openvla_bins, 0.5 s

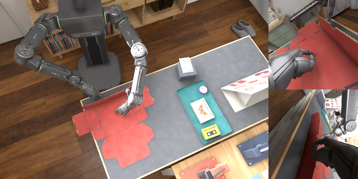R -272 53 1433, -9 72 69, 100 7 6, 0, tips 27 66 79, 23 96 101, 4 34 54, -8 32 50, -19 31 46. L -74 131 1474, 3 16 99, 82 -56 6, 0, tips 28 -66 79, 26 -92 102, 5 -34 54, -9 -32 49, -19 -31 46. Base. Camera 1440, 3 -36 -93

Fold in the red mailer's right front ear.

128 128 129 128 128 128 0 128 128 128 129 127 129 128 128 128 128 128 128 128 128 128 128 128 128 128 128 128 0 128 128 128 125 128 128 128 128 128 128 128 128 128 128 128 128 128 128
